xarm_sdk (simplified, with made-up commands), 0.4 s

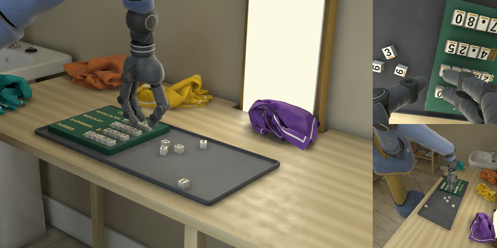R 629 -432 70, 11 1 -99, 28 96 4, 22, tips 0 -23 177, 15 21 178, -15 21 178. Base. Camera -769 -947 629, 90 26 -36, 29 -96 2
arm.set_servo_cartesian([629.4, -431.7, 70.0, 177.5, 5.6, 163.6])
arm.set_gripper_position(121)
arm.move_thumb(0.0, -22.9, 176.6)
arm.move_index(15.2, 21.4, 177.8)
arm.move_middle(-15.2, 21.1, 177.7)
base.move(0.0, 0.0, 0.0)

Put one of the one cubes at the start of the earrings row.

arm.set_servo_cartesian([634.4, -512.9, 69.3, 178.7, 2.8, 121.6])
arm.set_gripper_position(120)
arm.move_thumb(0.0, -23.0, 176.6)
arm.move_index(15.2, 21.5, 177.7)
arm.move_middle(-15.2, 21.2, 177.7)
